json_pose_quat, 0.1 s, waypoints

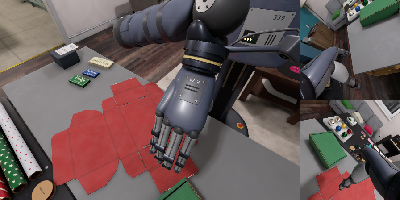R 604 -96 249, 0 0 -100, 100 0 0, 96, tips 15 -12 123, 21 106 124, 4 106 125, -13 107 122, -28 104 102. L 403 290 170, 0 1 -100, -100 0 0, 96, tips 15 12 123, 21 -106 124, 4 -106 125, -13 -107 122, -28 -104 102. Base. Camera 753 -83 526, -56 -34 -75, -47 88 -5
{"right": {"position": [0.604, -0.096, 0.249], "rotation": [0.000, 0.707, 0.707, 0.000], "gripper": 0.096, "thumb": [0.015, -0.012, 0.123], "index": [0.021, 0.106, 0.124], "middle": [0.004, 0.106, 0.125], "ring": [-0.013, 0.107, 0.122], "little": [-0.028, 0.104, 0.102]}, "left": {"position": [0.403, 0.290, 0.170], "rotation": [0.002, -0.706, 0.708, 0.004], "gripper": 0.096, "thumb": [0.015, 0.012, 0.123], "index": [0.021, -0.106, 0.124], "middle": [0.004, -0.106, 0.125], "ring": [-0.013, -0.107, 0.122], "little": [-0.028, -0.104, 0.102]}, "base": [0.000, 0.000, 0.000]}

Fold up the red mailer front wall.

{"left": {"rotation": [0.001, -0.708, 0.707, 0.002]}, "base": [0.003, 0.000, -0.060]}
